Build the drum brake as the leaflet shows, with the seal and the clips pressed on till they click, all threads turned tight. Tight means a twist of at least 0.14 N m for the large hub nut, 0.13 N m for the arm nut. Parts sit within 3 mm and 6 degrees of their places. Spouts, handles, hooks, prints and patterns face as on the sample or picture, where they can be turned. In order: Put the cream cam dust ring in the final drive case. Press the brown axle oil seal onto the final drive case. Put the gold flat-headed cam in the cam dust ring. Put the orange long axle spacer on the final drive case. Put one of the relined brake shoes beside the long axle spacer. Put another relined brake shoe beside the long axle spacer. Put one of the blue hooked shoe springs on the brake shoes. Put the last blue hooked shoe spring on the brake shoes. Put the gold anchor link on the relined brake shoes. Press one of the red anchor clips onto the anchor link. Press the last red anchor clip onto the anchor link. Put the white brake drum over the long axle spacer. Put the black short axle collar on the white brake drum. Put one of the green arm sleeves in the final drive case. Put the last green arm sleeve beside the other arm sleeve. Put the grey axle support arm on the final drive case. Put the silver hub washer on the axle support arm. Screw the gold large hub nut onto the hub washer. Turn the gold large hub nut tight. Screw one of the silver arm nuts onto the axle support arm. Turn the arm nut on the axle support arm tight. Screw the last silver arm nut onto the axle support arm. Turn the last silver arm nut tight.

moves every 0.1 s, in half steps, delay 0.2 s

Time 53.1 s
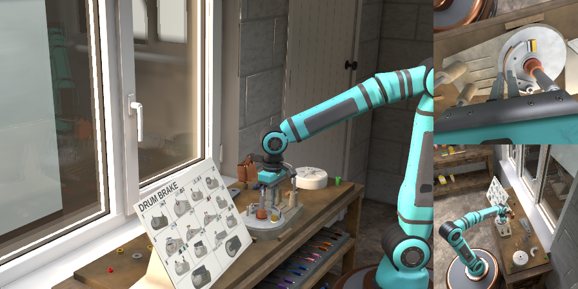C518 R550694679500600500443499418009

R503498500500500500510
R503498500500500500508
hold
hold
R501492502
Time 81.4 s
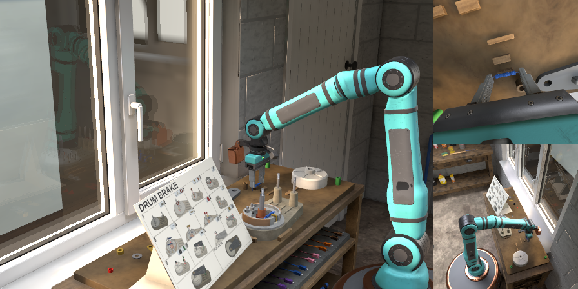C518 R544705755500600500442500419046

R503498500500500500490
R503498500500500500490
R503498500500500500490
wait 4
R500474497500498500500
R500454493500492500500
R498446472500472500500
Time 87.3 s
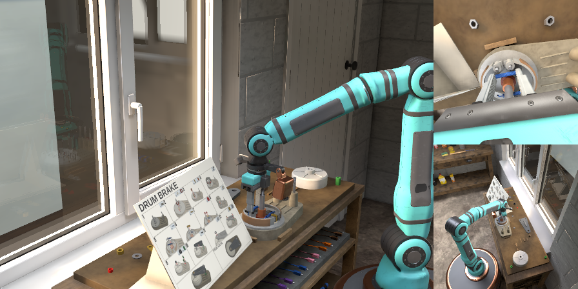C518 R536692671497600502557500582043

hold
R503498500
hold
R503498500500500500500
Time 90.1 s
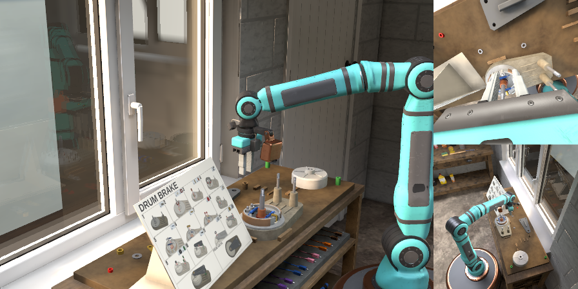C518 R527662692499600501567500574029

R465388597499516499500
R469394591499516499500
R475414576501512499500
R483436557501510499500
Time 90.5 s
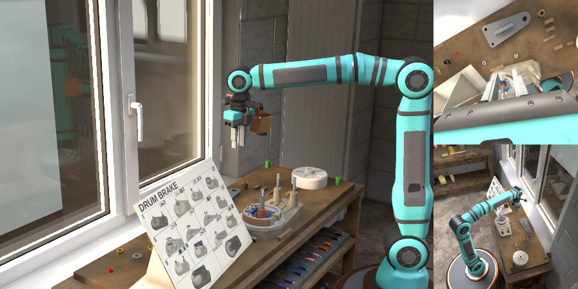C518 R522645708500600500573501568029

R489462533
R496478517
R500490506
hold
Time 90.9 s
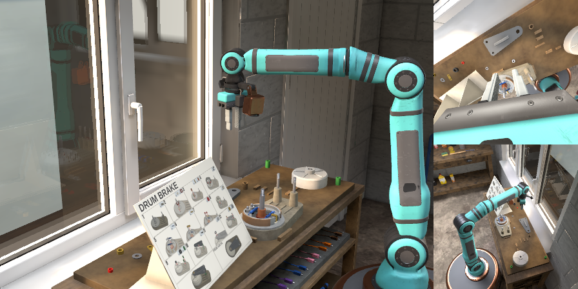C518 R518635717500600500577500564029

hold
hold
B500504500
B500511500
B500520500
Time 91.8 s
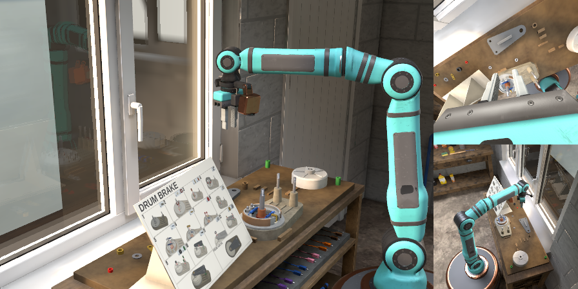C518 R513634710500600500577500564029

B499555499
B500560500
B500564500
B500568500
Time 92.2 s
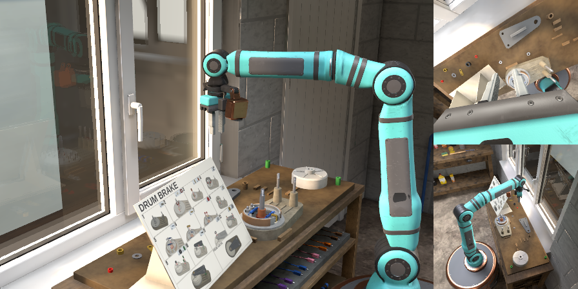C518 R499634689500600500577500564029

B499571500
B499572500
B500572499
B500572499
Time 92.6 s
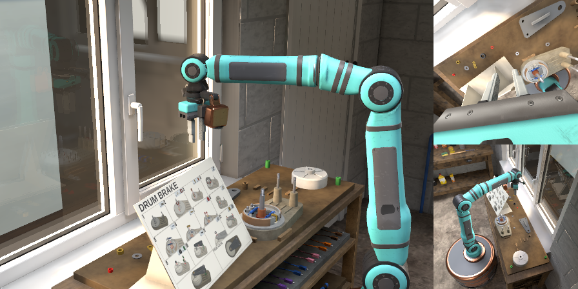C518 R484634668500600500577500564029

B500571500
B499568500
B500565500
B500560499
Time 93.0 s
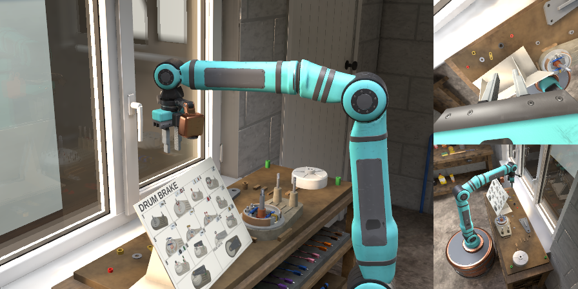C518 R466634643500600500577500564029

B500555500
B499549500
B499543500
B500536499
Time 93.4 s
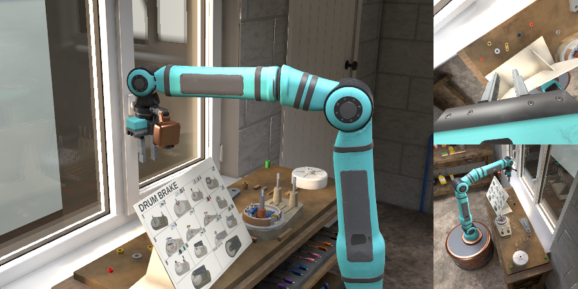C518 R452634623500600500577500564029

B500529500
B500521500
B500512500
hold
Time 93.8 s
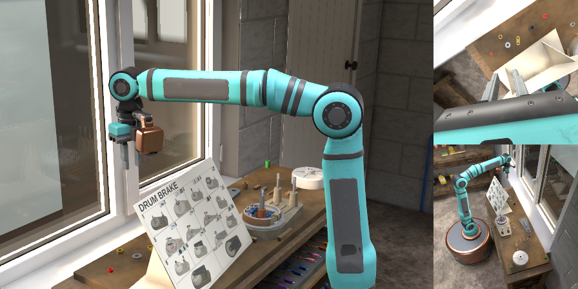C518 R443635610501600500577500564029

hold
hold
hold
R503500503498500499500
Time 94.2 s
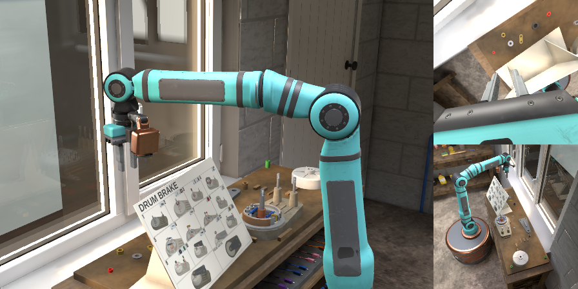C518 R442634610500600500577500564029

R508508506497500497500
R513534516492502494500
R518564525489504491500
R522598533485506487500
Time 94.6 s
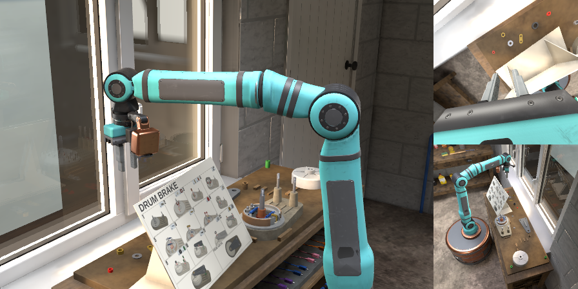C518 R443635610501600499577500564029

R525620539483506486500
R527632540480506487500
R529634541478506486500
R528636542479506484500
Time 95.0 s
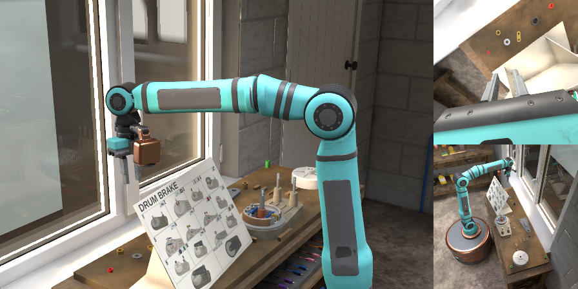C518 R445651615508599491579500562029

R529636542479506484500
R528636543479506485500
R528636540479506485500
R527632541480506486500
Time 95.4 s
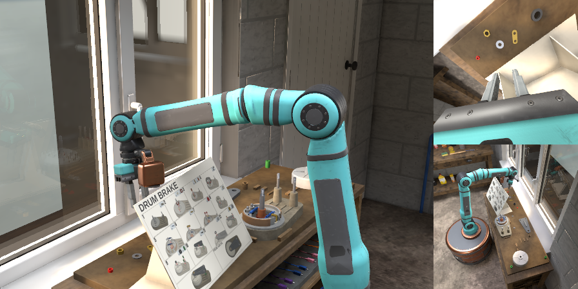C518 R450675623516596477581500559029

R524626539480506486500
R522602532485504490500
R516576523488502492500
R511544512
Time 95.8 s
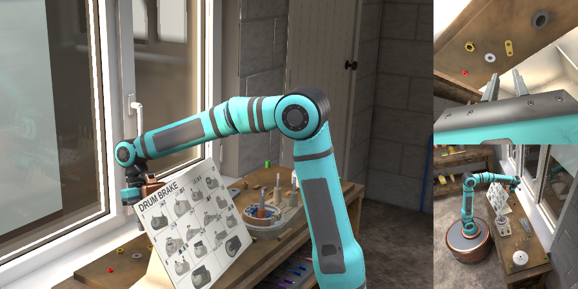C518 R453694628522592468583500556029

hold
hold
R502500501
hold
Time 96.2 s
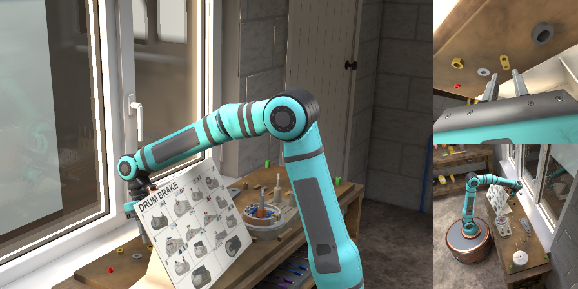C518 R455702630524590464583500556029

hold
R503512499500502500500
R504526500
R504532500
R504530500500502500500
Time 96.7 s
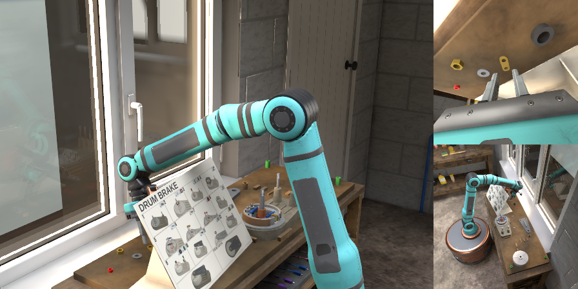C518 R455703630524590464583500556029

hold
R502508501
hold
hold
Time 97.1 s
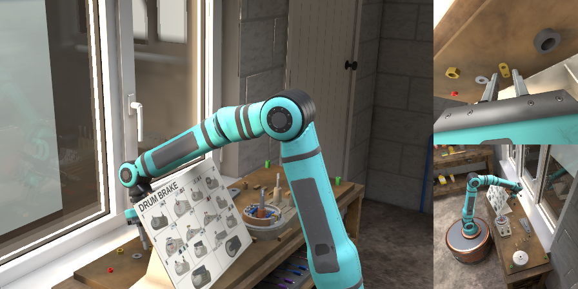C518 R455707631524590464584500555029

R501498498500500500471
hold
hold
hold
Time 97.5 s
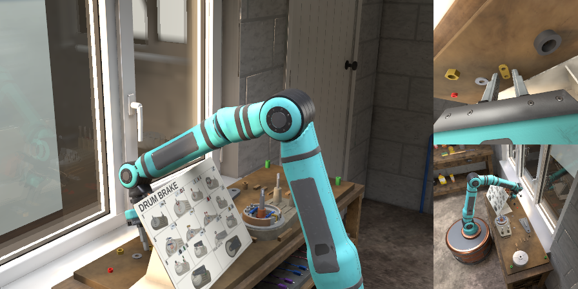C518 R455708631524590464584500555016

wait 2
R503484502
R504466505500502500500
R509436515500506500500
R517408527500510500500
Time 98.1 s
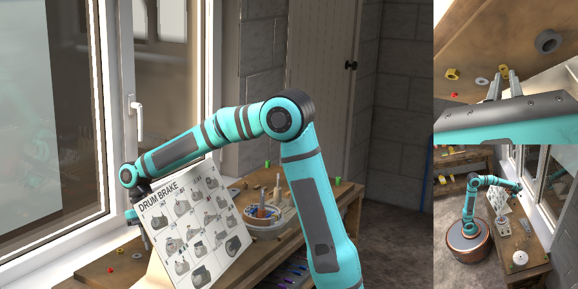C518 R455707631524590464584500555016

R526384539500516500500
R532372549500520500500
R536364554500522500500
R537362555500522500500
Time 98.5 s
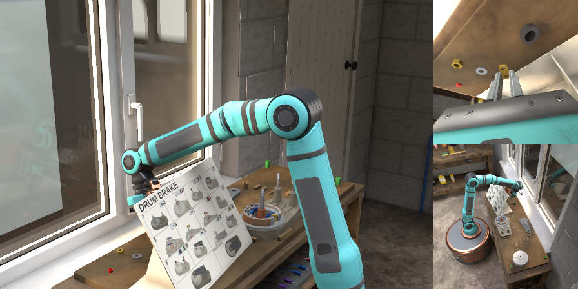C518 R458690636521590462588500548016

R540362555500524500500
R545366557500526500500
R556386564500530500500
R568410571500536500500
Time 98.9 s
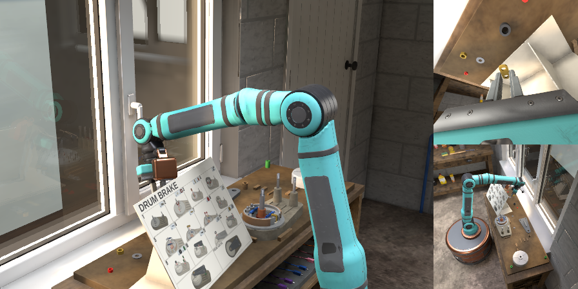C518 R464669645516590459593500536016

R584448579500544500500
R599480581501550498500
R612504581500554498500
R622518575502556498500
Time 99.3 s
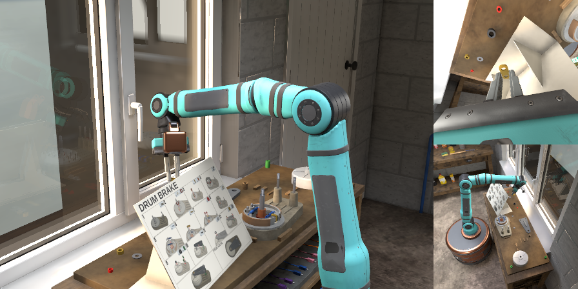C518 R474658655508590457598501518016

R629524564502556500500
R634528554502556500500
R633540540502554500500
R630554530502550500500
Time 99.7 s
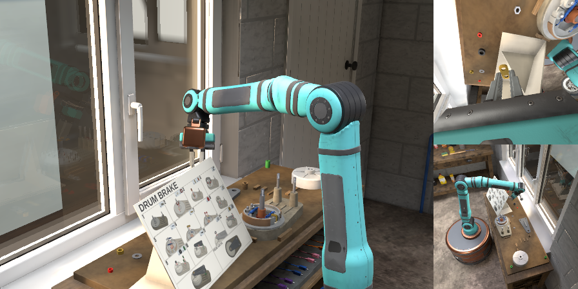C518 R493661667494590456599500488016

R623570519502546499500
R616584511502544499500
R610590504501540497500
R600590500501536497500
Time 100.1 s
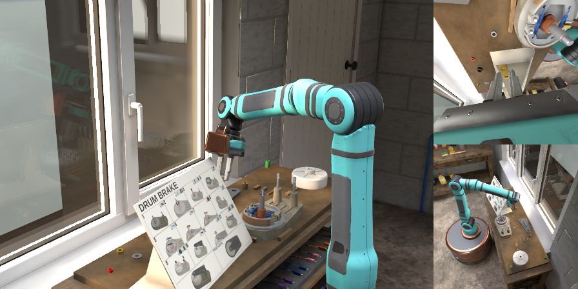C518 R516672673481590460591501458016

R579574497502526499500
R554556496500518500500
R531532496
hold
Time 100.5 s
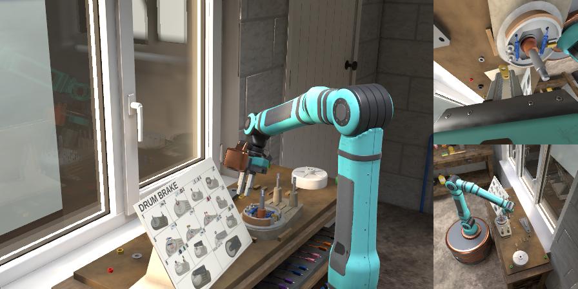C518 R528683673475590464583500445016

hold
hold
hold
hold
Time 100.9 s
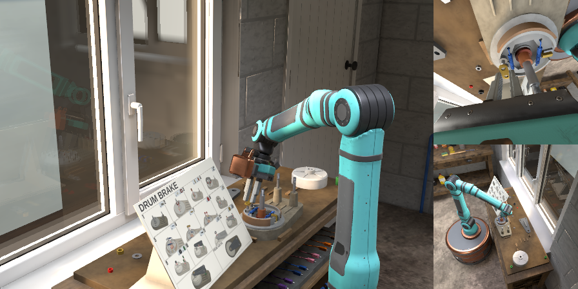C518 R531687673475590464582500442016

hold
hold
R499498496
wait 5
R502502499
R502508499
R502514499
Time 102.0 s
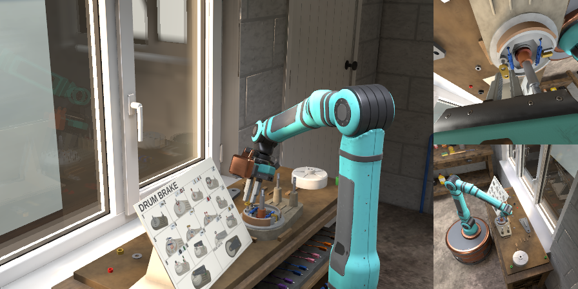C518 R531687672475590464582500442016

R500516500
R499518498
R500514497
R500512497
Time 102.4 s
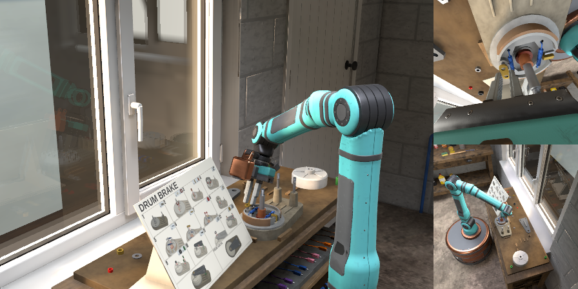C518 R531689673475590464582500442016

hold
hold
hold
hold
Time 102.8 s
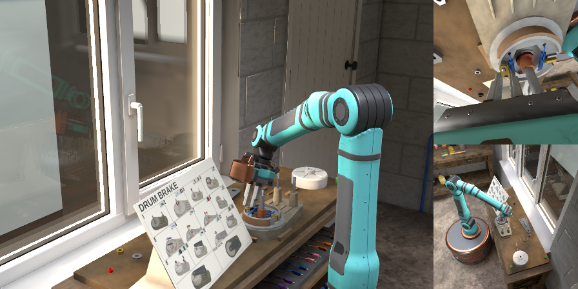C518 R531691672475590464582500442016

R502498499500500500510
R502498499500500500509
hold
hold
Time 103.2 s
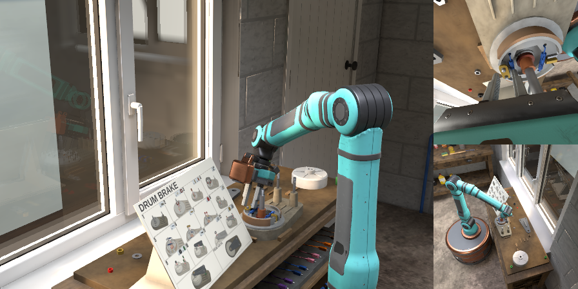C518 R531691673475590464582500442025

R500494497
R500482497
R498466497
R490438497504502499500
R479414498508506497500
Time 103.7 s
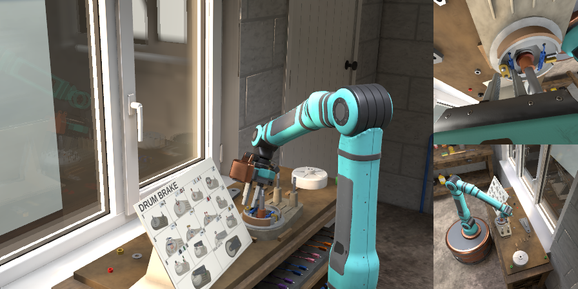C518 R531689673475590464582500442025

R458394497513516490500
R436388496517524487503
R418388496521530481500
R404392495523536478500
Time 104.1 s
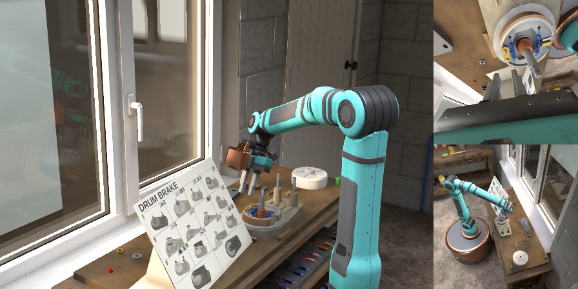C518 R524673673477593473576500436028

R391408494527540473500
R381428495528546469500
R371454492529550464500
R367480491527552463500
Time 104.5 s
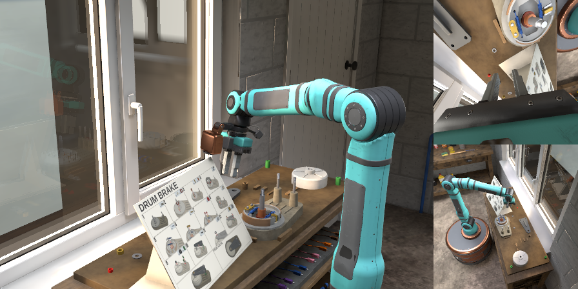C518 R507659672489599490560499420028

R373514490523548463500
R387546491520544466500
R408580491514536471500
R425606491510530476500
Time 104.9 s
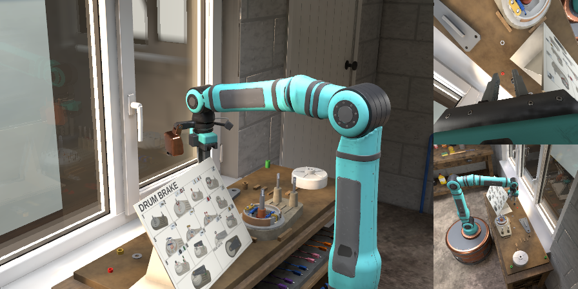C518 R489660671507600502540499408028

R437626491508526479500
R439634492507524479500
R442634493506524479500
R444628491503522480500
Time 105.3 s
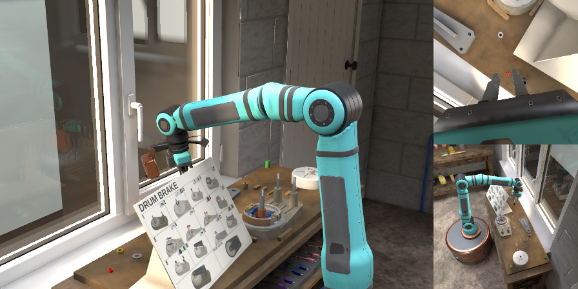C518 R478678670520598505525500403028

R457606492502518484500
R469580494502514488500
R482546497
R490522496
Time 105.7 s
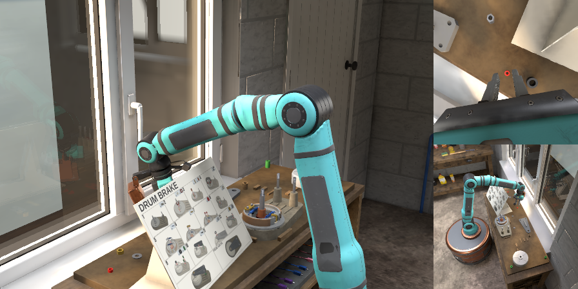C518 R469698669531595504513500401028

hold
R500500500500500500500
hold
hold
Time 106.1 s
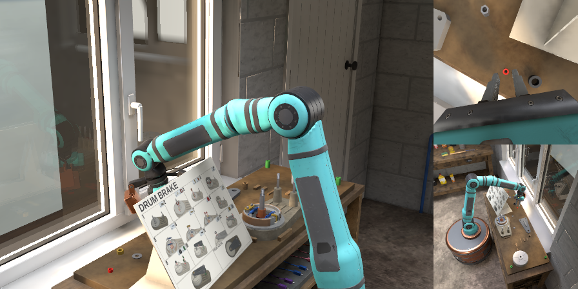C518 R468700669532595504512500401028

hold
hold
R502498500
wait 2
R504506501
R504516501
R506530501
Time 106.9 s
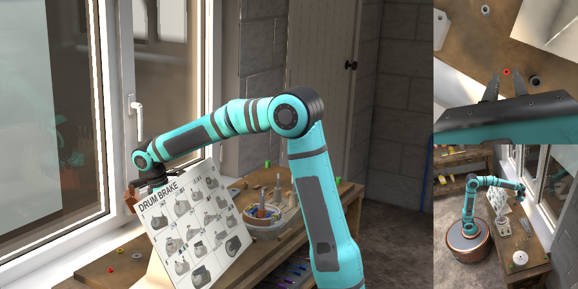C518 R469700669532595504512500401028

R506540501
R506536501
R504526499
R504514499
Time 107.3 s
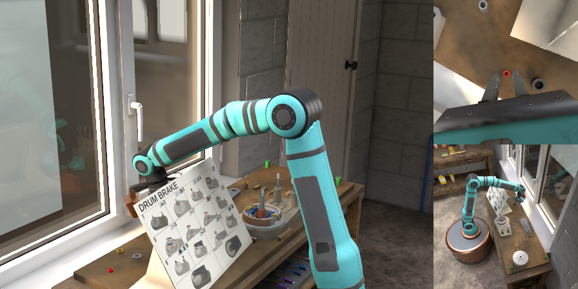C518 R469706670532595504512500401028

hold
hold
hold
R500498500500500500472
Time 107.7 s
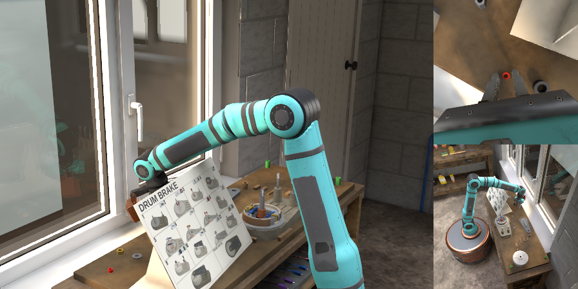C518 R470708669532595504512500401028

hold
hold
hold
hold
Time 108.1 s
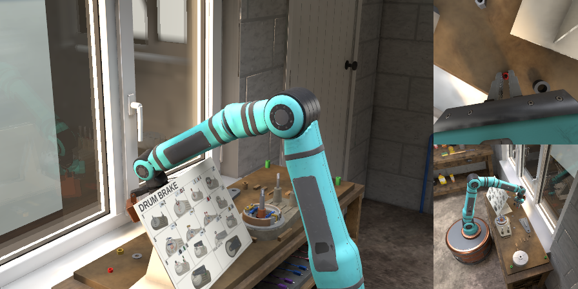C518 R469708670532595504512500401013

hold
R502476498
R507450495500504500500
R518414486500512500500
R530386476500522500500
R540368467500532500500
